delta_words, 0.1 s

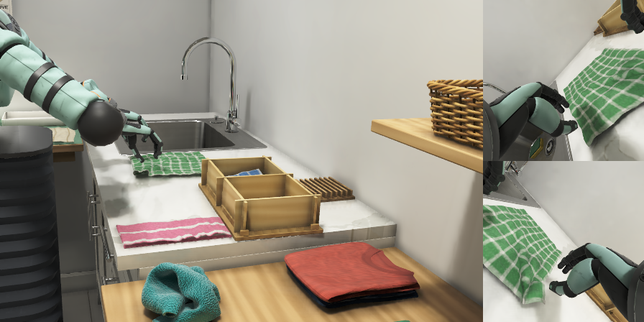R -241 381 1375, 27 96 9, 91 -28 31, 26, tips 13 20 104, 18 59 106, 4 59 105. L -306 381 1557, 26 96 9, -91 28 -32, 26, tips 12 -20 104, 18 -59 105, 3 -58 105. Base. Camera 443, 1 27 96, 100 -3 0

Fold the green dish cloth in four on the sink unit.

R right 24 up 8 away 10 tipnear 2 tipleft 6 close 1t500499500i500500500m500499500 L right 25 up 8 away 8 tipnear 2 cw 1 tipleft 6 open 1t500500500i500500501m500500500 B500500500
